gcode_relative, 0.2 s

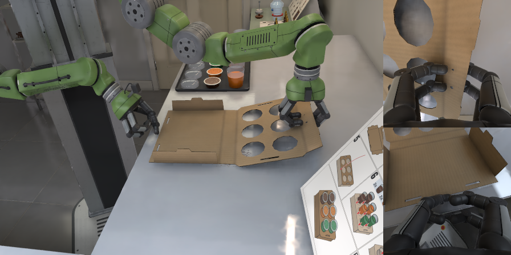R 277 199 13, 46 55 -70, 76 -65 0, 0, tips 1 2 146, 18 11 108, -18 11 108, -18 -11 108. L 457 574 30, 1 1 -100, 42 91 2, 3, tips 18 13 125, 18 -7 118, -18 -8 118, -18 12 124. Base. Camera 1064 114 545, -80 20 -56, 30 95 -9

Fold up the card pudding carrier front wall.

T1 G91 G1 X0.0 Y0.0 Z0.0 A0.0 B0.0 C0.0 S0.1
T1 M100 (thumb) -0.8 -1.2 -0.2
T2 G91 G1 X0.1 Y-0.4 Z-9.5 A6.2 B-2.7 C-0.1 S0.0
T2 M100 (thumb) 0.0 1.5 4.2
T2 M100 (index) 0.0 -5.1 9.7
T2 M100 (middle) 0.0 -5.2 9.7
T2 M100 (ring) 0.0 2.4 7.1
